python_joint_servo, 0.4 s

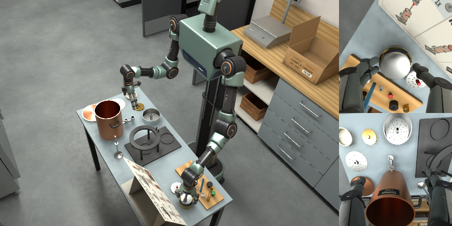R joints 6 0 109 0 -114 -90, 433 -237 1033, 0 0 -100, 0 100 0, 126, tips 0 -75 146, 12 74 147, -12 74 147. L joints 14 23 54 24 -71 115, 449 449 840, 0 0 -100, 64 -77 0, 73, tips 0 46 146, 12 -43 147, -12 -44 147. Torso joints 932. Base. Camera 992 1018 2363, -39 -56 -73, -84 54 3
right.servo_j([0.097, -0.001, 1.899, -0.002, -1.996, -1.572])
right.gripper.move(0.126)
right.move_thumb(0.000, -0.075, 0.146)
right.move_index(0.012, 0.074, 0.147)
right.move_middle(-0.012, 0.074, 0.147)
left.servo_j([0.242, 0.409, 0.950, 0.418, -1.243, 2.014])
left.gripper.move(0.073)
left.move_thumb(0.000, 0.046, 0.146)
left.move_index(0.012, -0.043, 0.147)
left.move_middle(-0.012, -0.044, 0.147)
torso.move(0.932)
base.move(0.000, 0.000, 0.000)

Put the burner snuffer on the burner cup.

left.servo_j([0.229, 0.416, 0.987, 0.424, -1.266, 2.025])
left.gripper.move(0.077)
left.move_thumb(0.000, 0.047, 0.146)
left.move_index(0.012, -0.046, 0.147)
left.move_middle(-0.012, -0.046, 0.147)
